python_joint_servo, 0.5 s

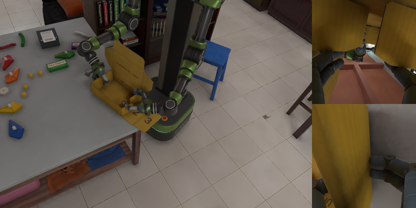R joints 3 12 78 55 -92 89, 541 -117 770, 1 26 -96, -2 -96 -26, 16, tips 0 -17 129, 12 16 131, -12 15 130. L joints 15 8 68 86 -64 169, 546 107 837, -1 -99 -12, 99 1 -11, 72, tips 0 46 146, 12 -43 146, -12 -43 147. Torso joints 618. Base. Camera 1217 701 1886, -54 -34 -77, -62 78 9
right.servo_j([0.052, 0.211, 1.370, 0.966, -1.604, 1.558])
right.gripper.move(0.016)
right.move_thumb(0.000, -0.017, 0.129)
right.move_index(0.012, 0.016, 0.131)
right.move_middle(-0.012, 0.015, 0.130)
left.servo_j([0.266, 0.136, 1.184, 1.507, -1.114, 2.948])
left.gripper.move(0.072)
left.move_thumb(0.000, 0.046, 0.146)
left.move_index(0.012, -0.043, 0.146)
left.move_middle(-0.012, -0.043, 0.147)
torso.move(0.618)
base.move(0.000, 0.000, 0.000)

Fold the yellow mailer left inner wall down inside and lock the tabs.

right.servo_j([0.178, 0.237, 1.289, 1.285, -1.714, 1.487])
right.gripper.move(0.000)
right.move_thumb(0.000, -0.012, 0.126)
right.move_index(0.012, 0.010, 0.127)
right.move_middle(-0.012, 0.011, 0.128)
left.servo_j([0.266, 0.132, 1.179, 1.512, -1.115, 2.933])
left.gripper.move(0.051)
left.move_thumb(0.000, 0.032, 0.144)
left.move_index(0.012, -0.032, 0.146)
left.move_middle(-0.012, -0.032, 0.145)
